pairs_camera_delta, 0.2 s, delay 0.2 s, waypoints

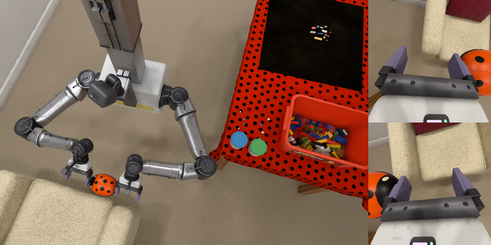R -509 269 1325, -26 89 37, -95 -30 7, 91. L -268 344 1308, -25 90 37, -96 -29 6, 91. Base. Camera 2187, 4 -32 -95

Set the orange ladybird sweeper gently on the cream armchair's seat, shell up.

R: position x=+6 y=+14 z=+39 rotation rx=-0.1 ry=+0.3 rz=-0.9 grip=+3 | L: position x=-8 y=+10 z=+41 rotation rx=+0.3 ry=-0.4 rz=+0.3 grip=+3 | base forward=+0 left=+0 turn_left=+0.0
